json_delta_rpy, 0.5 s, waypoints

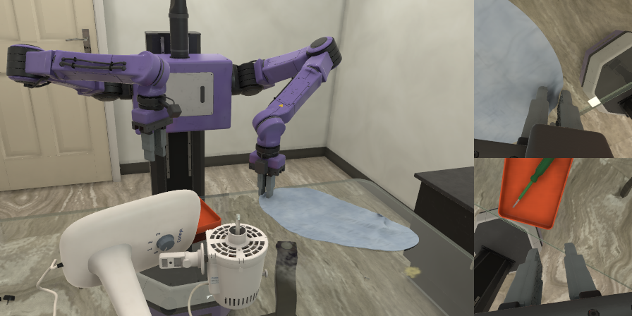R 452 -130 923, 0 0 -100, 66 -75 0, 29. L 437 190 763, 2 2 -100, -75 -67 -3, 15. Camera 1363 -193 1300, -88 27 -40, 28 96 3

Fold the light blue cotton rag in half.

{"right": {"position": {"x": 0.8, "y": 0.2, "z": -0.3}}, "left": {"position": {"x": 9.4, "y": 8.7, "z": -3.0}, "grip": 0.00}}
